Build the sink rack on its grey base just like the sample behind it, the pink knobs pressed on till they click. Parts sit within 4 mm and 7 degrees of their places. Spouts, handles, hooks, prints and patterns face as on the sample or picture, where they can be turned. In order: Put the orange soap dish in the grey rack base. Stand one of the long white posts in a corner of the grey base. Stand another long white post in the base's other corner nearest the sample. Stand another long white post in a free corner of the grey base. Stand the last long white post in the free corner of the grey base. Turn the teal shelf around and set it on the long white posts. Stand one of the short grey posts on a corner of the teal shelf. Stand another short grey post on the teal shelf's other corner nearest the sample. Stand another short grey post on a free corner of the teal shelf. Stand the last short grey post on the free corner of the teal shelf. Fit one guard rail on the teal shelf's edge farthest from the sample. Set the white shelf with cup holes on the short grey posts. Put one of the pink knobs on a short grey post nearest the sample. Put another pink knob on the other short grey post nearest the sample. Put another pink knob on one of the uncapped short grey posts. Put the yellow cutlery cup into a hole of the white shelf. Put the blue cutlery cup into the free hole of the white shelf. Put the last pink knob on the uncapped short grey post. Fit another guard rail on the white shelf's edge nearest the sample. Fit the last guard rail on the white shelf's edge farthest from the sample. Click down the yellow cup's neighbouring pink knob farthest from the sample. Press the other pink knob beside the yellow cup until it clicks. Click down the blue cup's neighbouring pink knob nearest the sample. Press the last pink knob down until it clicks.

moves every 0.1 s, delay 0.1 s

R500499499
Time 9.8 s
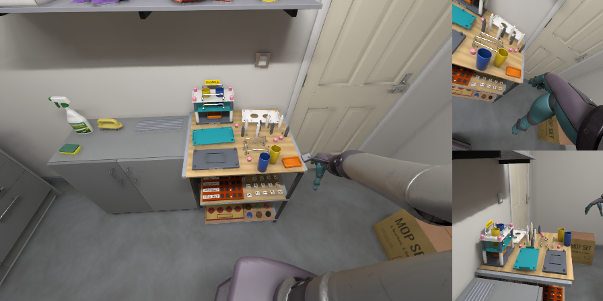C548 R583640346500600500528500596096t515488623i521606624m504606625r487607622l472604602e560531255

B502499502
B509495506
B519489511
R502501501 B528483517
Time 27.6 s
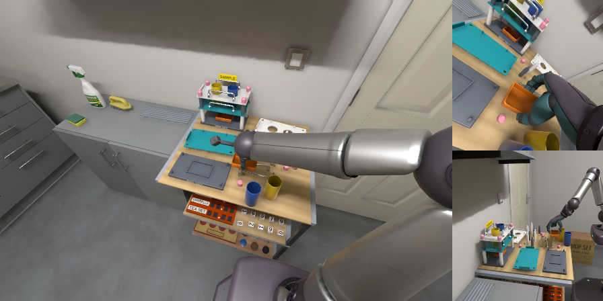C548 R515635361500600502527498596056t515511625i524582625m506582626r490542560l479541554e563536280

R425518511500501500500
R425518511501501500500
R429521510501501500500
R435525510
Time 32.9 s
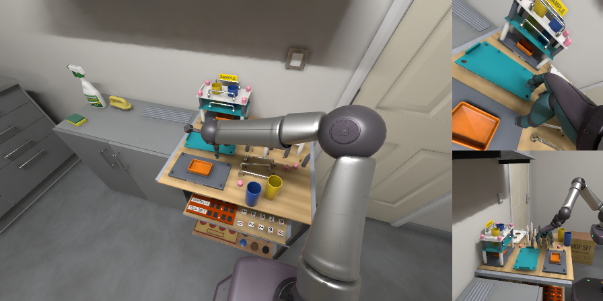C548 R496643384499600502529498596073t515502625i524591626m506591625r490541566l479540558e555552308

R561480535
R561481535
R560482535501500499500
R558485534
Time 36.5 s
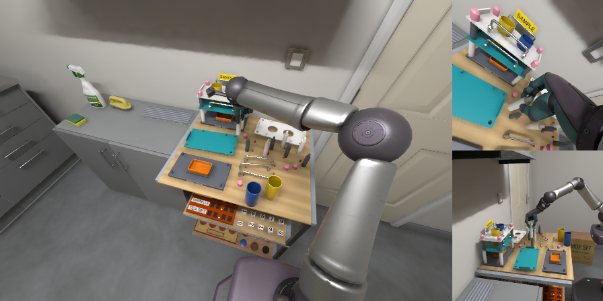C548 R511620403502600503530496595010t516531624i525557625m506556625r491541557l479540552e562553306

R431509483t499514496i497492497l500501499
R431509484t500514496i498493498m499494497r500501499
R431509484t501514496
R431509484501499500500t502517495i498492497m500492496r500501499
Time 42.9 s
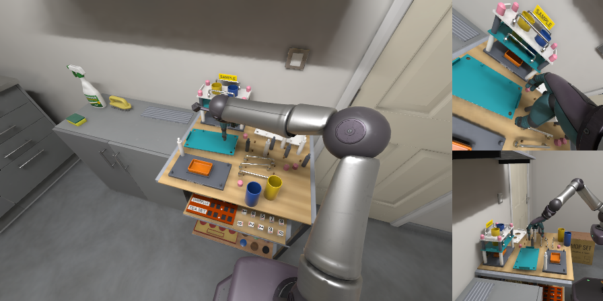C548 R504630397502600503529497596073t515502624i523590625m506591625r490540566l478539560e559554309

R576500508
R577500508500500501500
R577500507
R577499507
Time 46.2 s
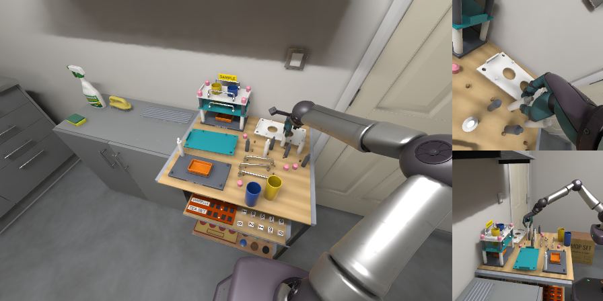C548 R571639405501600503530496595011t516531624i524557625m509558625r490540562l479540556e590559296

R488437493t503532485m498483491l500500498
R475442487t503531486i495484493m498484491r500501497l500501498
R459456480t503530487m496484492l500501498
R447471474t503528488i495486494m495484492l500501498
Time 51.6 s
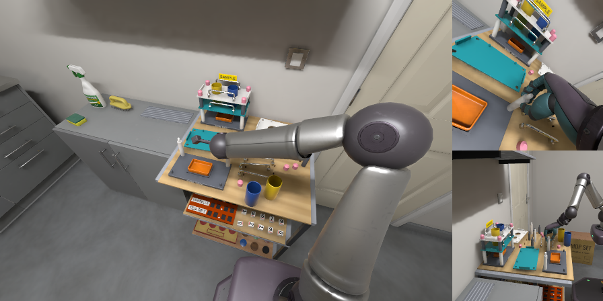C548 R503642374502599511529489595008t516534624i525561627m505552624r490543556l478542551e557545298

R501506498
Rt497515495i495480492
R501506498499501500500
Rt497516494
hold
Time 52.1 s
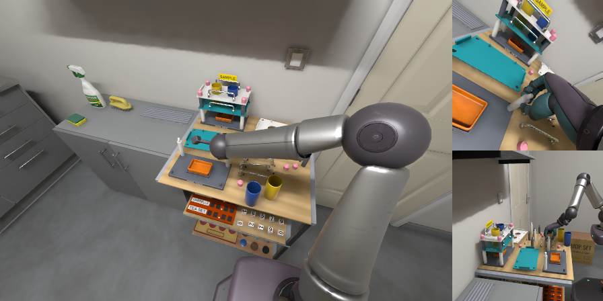C548 R503642374502599511529489595008t516534624i525561627m505552623r490543556l478542551e557545299

hold
R501503498t497513496i496484494
R501501498t499505499i499494498
R501499498t500499500i500501500m500501500
Rt500497500i499503500m500503500
R501498499t499495500i499505500m500506500
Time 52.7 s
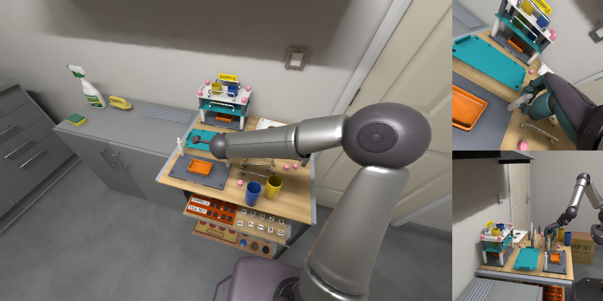C548 R503642374502599511530489595009t517533624i526562627m506553624r490543556l478542551e557545298

R501496499t499482500i500516498m500519501r500498503l500498504
R501489499t499473501i499527497m500537501r500499503l500499503
R502482499t499477500i498523498m500530501r500498506l501498505
R507473501i499512500m501518500r500499504l501500503
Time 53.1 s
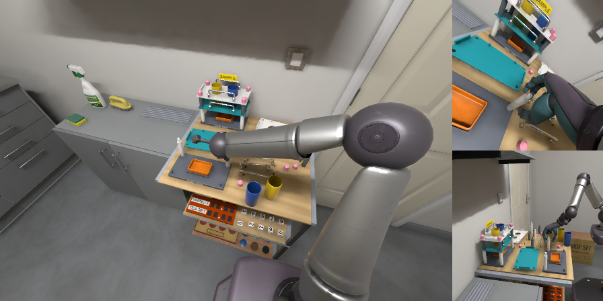C548 R503641373502599510530490595046t515516624i525580626m505574625r490542559l478540554e557544298

R516467505t500496500i500502501m501505501r500500503l500500503
R532471513499500501500r500500502l500500502
R548480520498499501500i500499500r500500502
R560490524497499501500r500500502l500500501
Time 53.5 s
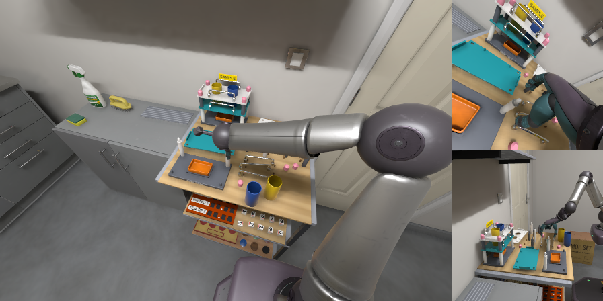C548 R507632375502599510530490595073t515503624i524591626m506591626r490541563l478540557e559541292

R565496527497499500500r500500502l500500501
R566499527497500500500r500499501
R566502527497500500500r500499501
R563504525497500501500
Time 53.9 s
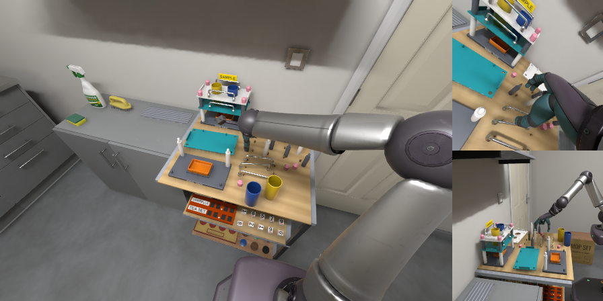C548 R525630383502600506529493595073t515503625i524591625m506591626r490541566l478540559e568542289

R557506522l501499501
R543508516
R529508510
R515508505
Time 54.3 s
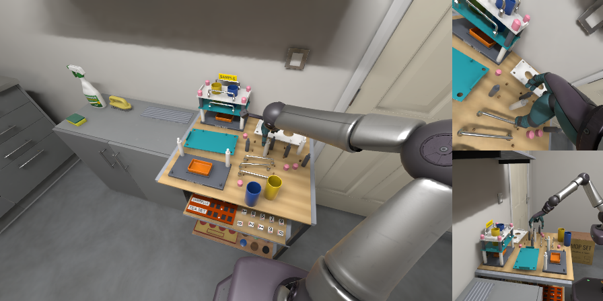C548 R543632390501600503529496596073t515503625i524591625m506591626r490540566l479539560e576546290

R507507502
hold
hold
hold
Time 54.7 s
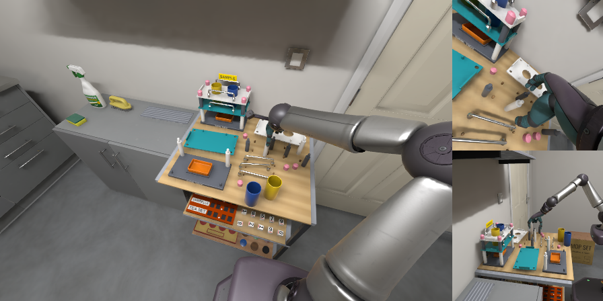C548 R547635392501600504529496596073t515503625i524591625m506591626r490540566l479539560e578547291

hold
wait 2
R500507499t500511500i500488500m500488500
R500515499
R500522499499500499500t500510500i500488500m500488500
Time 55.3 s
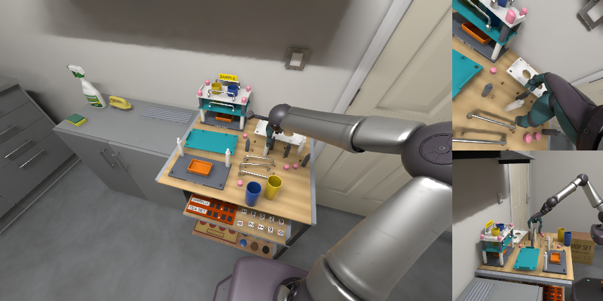C548 R547635392501600504529496596067t515506625i524587626m506588626r490540566l479539560e578547291

R500525499t500509500i500488500m500487500
R500522499t500509500i500488500m500487500
R500518499t500510500i500487500m500487500
R500511499t500511500i500487500m500487500
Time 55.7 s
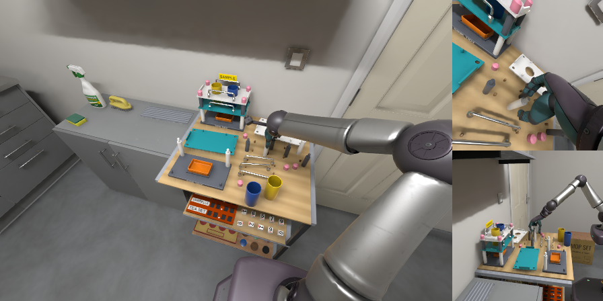C548 R547642392502600503529497596036t515519625i524570626m506570626r490540566l479539560e578549294

Rt500512500i500494500m500493500
Ri499496499m500497499
R501499499t501511496i498492497m499493496r500500499l500500499
R501493499t503525489i497484494m499484492r500500497l500500498
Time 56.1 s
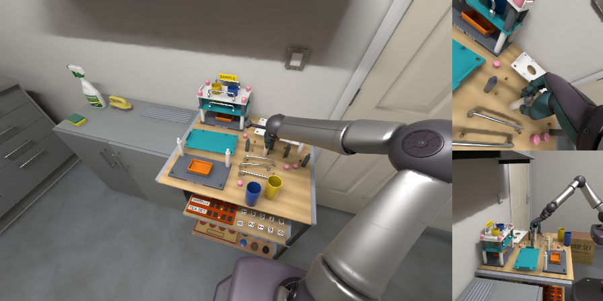C548 R547645392502600503529497596015t515530625i524560626m506560626r490540566l479539560e578550296

R501485499t505536481i496478491m499479489l501500497
R500471499t505538481i496479491r500500497
R500458499t505538481i496478490m499480489r500500497l501501497
R500444499i496477489r500500497
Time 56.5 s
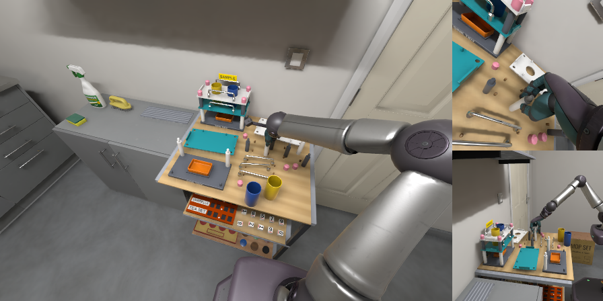C548 R547642392502600503529497596009t516533623i523559626m504556624r490540563l479539557e578549294

R499434498t503535483i496477490m500483491r500500497l500500498
R492431496t501532485i497480491m499484491r500500497l500500498
R482433493t500529488i495483493m497485492l500500498
R464447489t499524491i493486495m495487493r500501498l500501498
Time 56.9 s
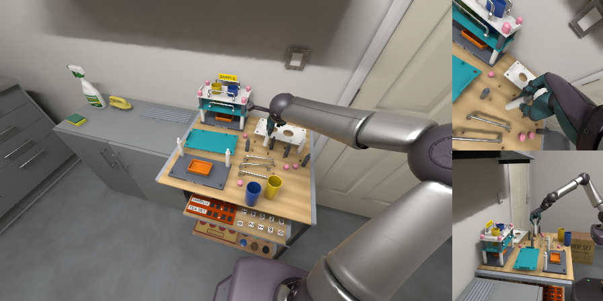C548 R546623392502600503529497595010t517532624i528557625m510557626r491540559l479539554e577545287

R449463485t500520493i495488496m497489494
R437481482500500500500t502518494m500490495r499501498l500501499
R431492481i497488495r499501499l500501499
R429500480m500491496
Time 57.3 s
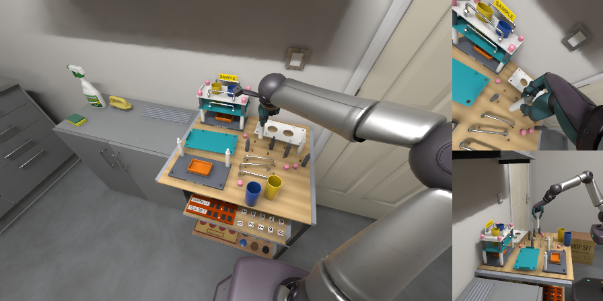C548 R533610389502600503529497596011t514531624i525557626m505557625r490541557l479541552e571541285

R429503480r500502499l500501499
R429505480t502522492i497487495m500490495
R429505480t502525490i497486494m500488494
R429505480i497485494
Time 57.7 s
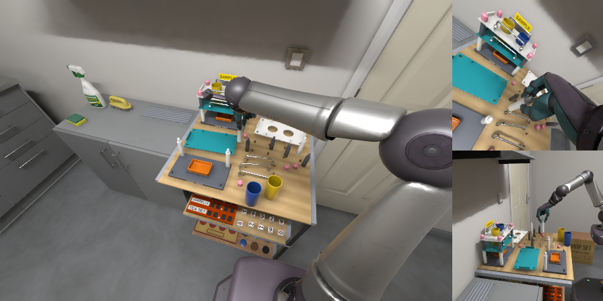C548 R511610383502600503529497595011t515531624i524558626m506557625r490543556l478542551e563541289

R429505479t503526490
R429506479
R429505479
R429506479
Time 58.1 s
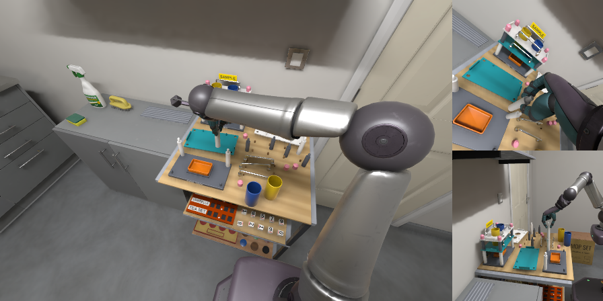C548 R489612377502600503530497595011t515531624i524558626m507557625r490543556l478542551e552543297

R429505480501500500500
R429506480t502525491
R430508479
R432514480
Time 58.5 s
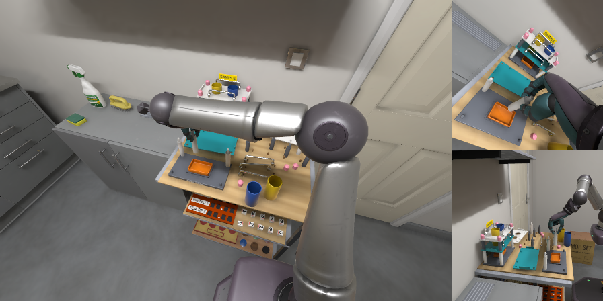C548 R466614372502600503529496595011t515531624i524558626m507557625r490543556l478542551e538548304

R436522481
R448534484t502524491i498486494m499489494
R461542487
R478539492
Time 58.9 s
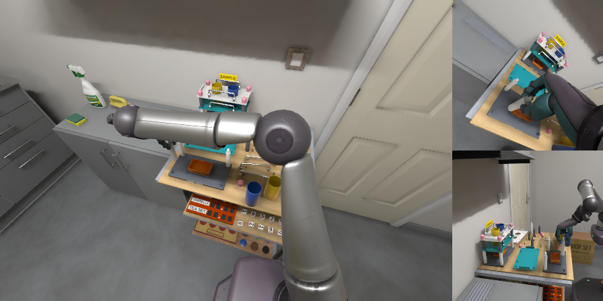C549 R446621360502600504529496596011t515531624i524557625m506557625r490543556l478542551e523556303

R489530495
R497519498
R500512498
hold
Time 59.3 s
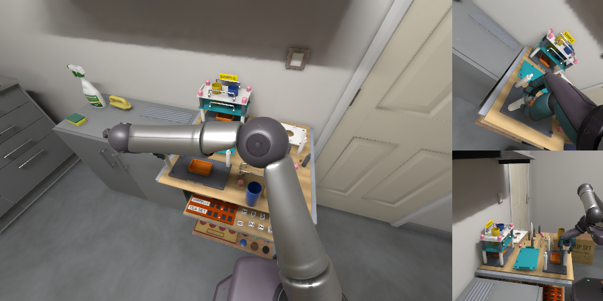C549 R441631358502600504529496596011t515531624i525557625m506557625r490543556l478542551e518561305

hold
hold
hold
R501503499501500500500
R502507500502499501500
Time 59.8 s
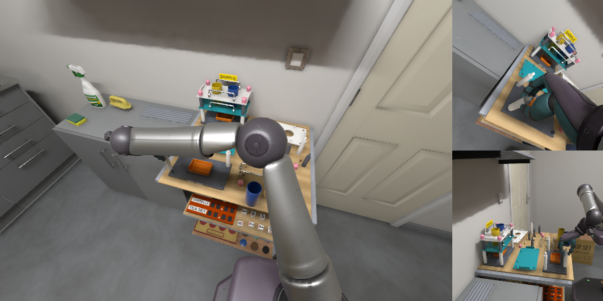C549 R440633358502600504529496596011t515531624i525557625m506557625r490543556l478542551e518562306

R502510500
R502509500
R501508499
R501508499
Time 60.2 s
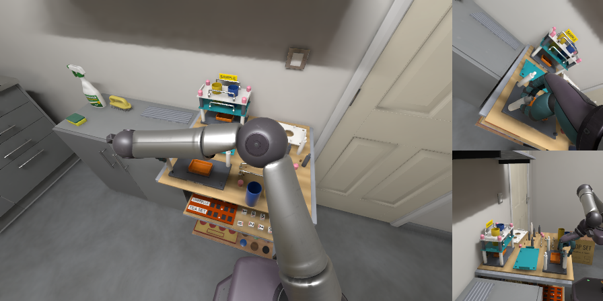C549 R441636358501600505528495596011t515531624i525557625m506557625r490543556l478542551e518562306

R501508498t504524491m499489495
R501507499
hold
R501503499
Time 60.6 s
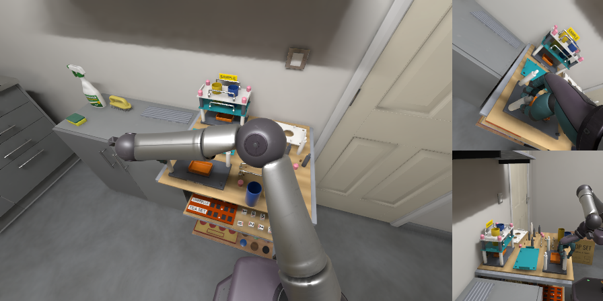C549 R441639358501600505528494596010t515531624i525557625m506556625r490543556l478542551e518563307

hold
Ri495486494
hold
hold
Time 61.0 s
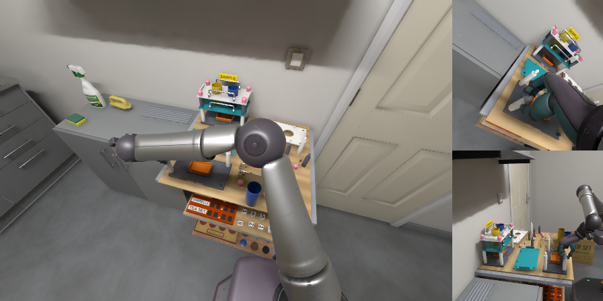C549 R441639359501600506528494596010t515531624i525557625m506556625r490543556l478542551e517563307

R501503498500501500500t503526490i497484493
R501506498
R501510498500501501500t503527489i497483493m500489494
R501512499
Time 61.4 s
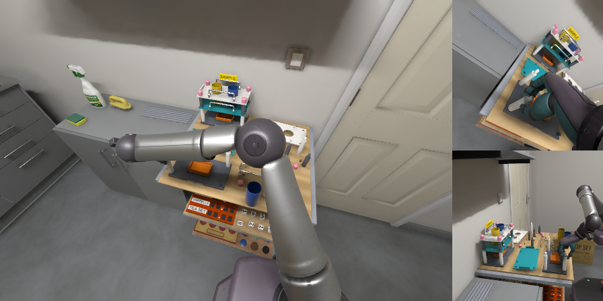C549 R441640358501600506528494596011t516531624i523558625m505556625r490543556l478542551e517563307

Rt502527489
R501508499500500500500i498482492m500488494
R501505498
hold
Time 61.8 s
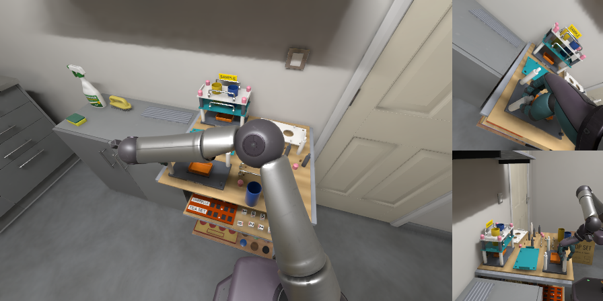C548 R440641365500600506530494595010t516532624i523558626m505556625r490543556l478542551e516564313

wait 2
R501501499t500521493i497487495m500491496
R501500499t500507498i499495499m500497499
R501499499t500499500i500501500m500501500
Rt500497500i500503500m500503500
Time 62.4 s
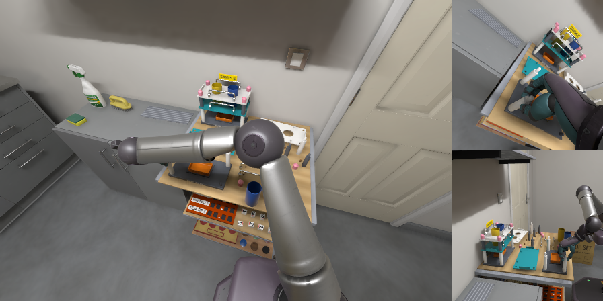C549 R441642359501600506529494596012t516531624i524558626m505556625r490543556l478542551e517564308

R501498498t500496500i500505500m500505500
R501496498t500484500i500517499m500519500r500498504l500498504
R500489498t500474500i499526500m501530500r500499504l500499503
R502481499i500525500m501526500r500498507l501498506
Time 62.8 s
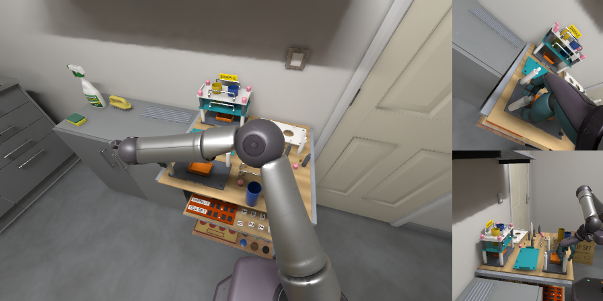C549 R441642358501600506529494596036t516519624i524571625m505570625r490542558l478541553e517564307

R511471501t499489500i500515500l500500503
R524466504r500499505l500500503
R543471508r500500502l500500502
R559481510r500500502
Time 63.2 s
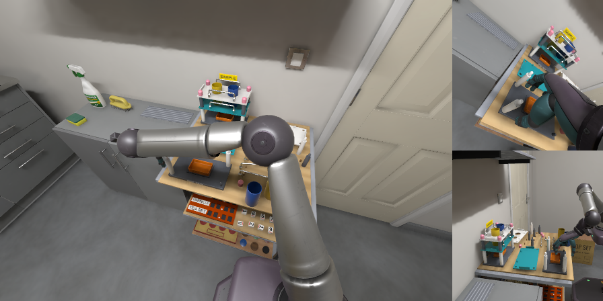C549 R445634359501600506529494596072t515503624i524591626m506590625r490540565l478540557e521560306

R570490513
R575496514l501500501
R576498514
R576500514
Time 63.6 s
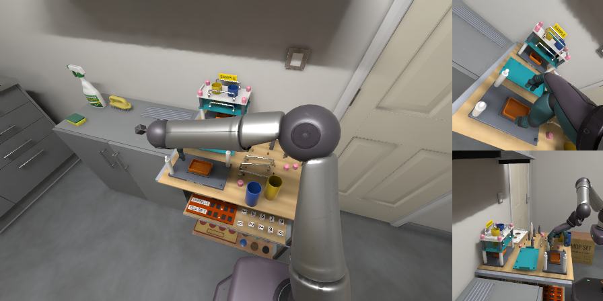C549 R465630364500600506529494596073t515503624i524591626m506590625r490540566l479540559e536552302

R576500514499500500500l500499501
R576500514
R577500514
R577499514
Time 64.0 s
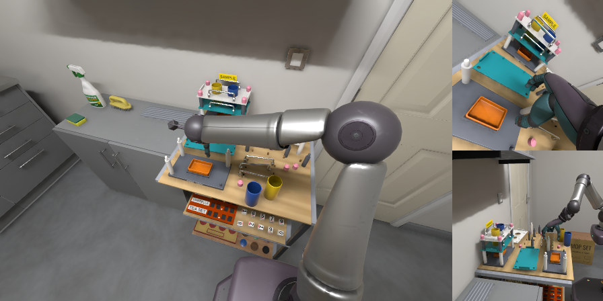C548 R488630375500600505529495595073t515503624i524591626m506590625r490540566l479539560e550546301

R577499514
R577499514
R577500514500500499500
R577500514
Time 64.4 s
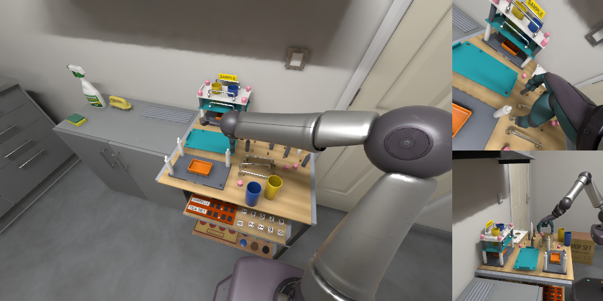C548 R512630379500600505529495595073t515503625i524591626m506590625r490540566l479539560e562543293

R577500514
R577500514499500500500
R577500514e528503486
R577500515
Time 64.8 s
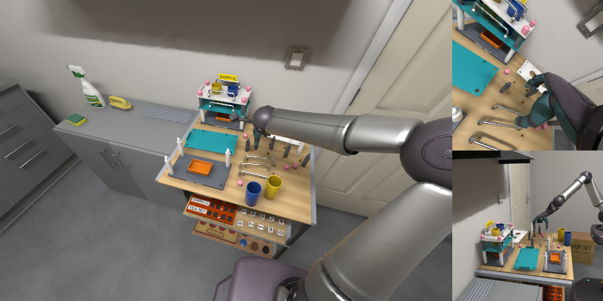C548 R536630384501600504529496596073t515503625i524591626m506590625r490540566l479539560e572542287

R577499514
R577499514
R577500514
R576501515
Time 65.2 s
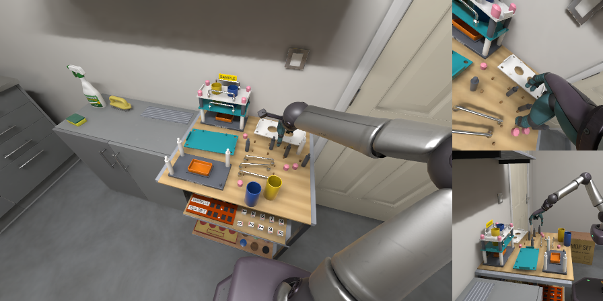C548 R560631389501600503529497596073t515503625i524591626m506590625r490540566l479539560e581544283

R574502514
R567504512
R552507509
R535509506500500499500
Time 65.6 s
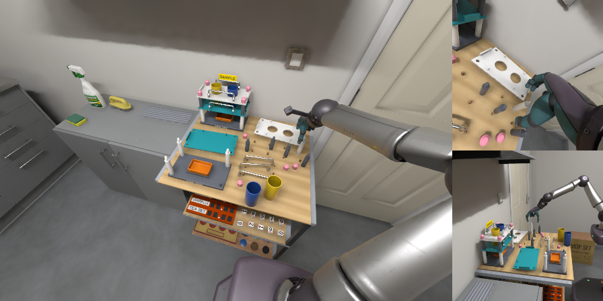C548 R582632393500600503529497596073t515503625i524591626m506590625r490540566l479539560e592551282

R519509503
R508507501
hold
hold
